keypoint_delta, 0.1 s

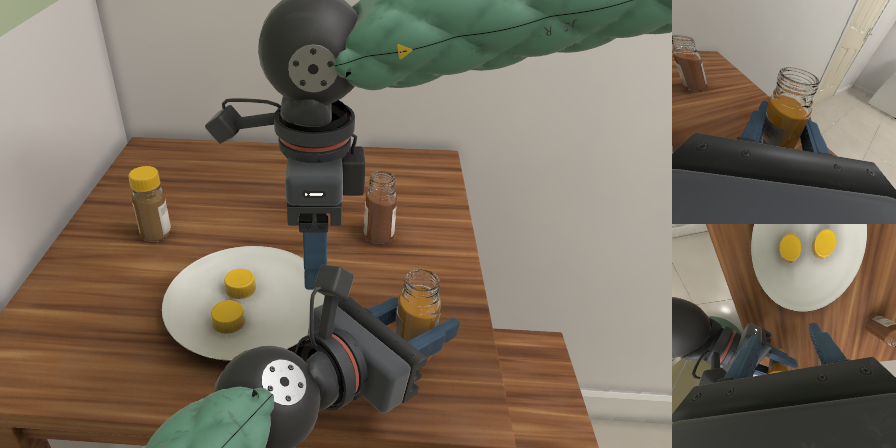R -17 374 466, 0 100 0, -2 0 100, 68. L 101 442 442, 74 17 65, 66 0 -76, 41. Camera 1266, 1 59 81, 100 -1 0

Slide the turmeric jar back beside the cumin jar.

R549483484462500508538500492 L500500500474500530527500470
